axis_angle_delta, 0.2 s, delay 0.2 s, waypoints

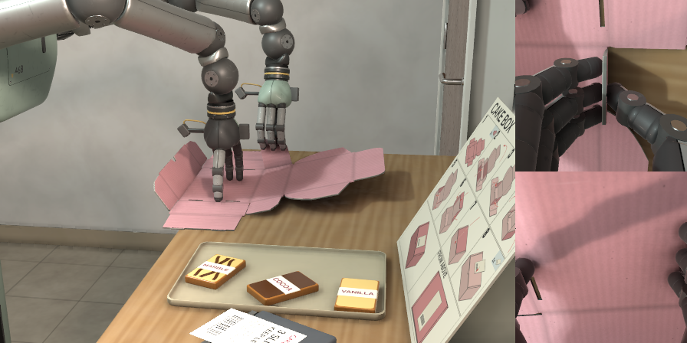R 574 -43 18, 1 0 -100, -5 100 0, 119, tips 0 -67 145, 23 68 146, 0 70 147, -23 66 146. L 655 126 64, -1 -27 -96, 10 96 -27, 0, tips 0 11 144, 23 -7 144, 0 -4 145, -23 -1 144. Base. Camera 915 -1470 508, -18 94 -30, 98 18 -2

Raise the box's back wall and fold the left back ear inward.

right position: 0.1 -0.3 -1.3; rotation: -0.89 -0.10 -0.44 3.0; gripper: 10.4; thumb: 0.0 0.9 0.2; index: 0.0 -0.6 0.2; middle: 0.0 -0.6 0.2; ring: 0.0 -0.7 0.2
left position: -3.2 -1.4 -0.5; rotation: 0.96 0.04 0.26 9.2; thumb: 0.0 -2.1 -1.1; index: 0.0 0.3 -0.1; middle: 0.0 1.6 -0.9; ring: 0.0 1.5 -0.7
base: 0.0 0.0 0.0
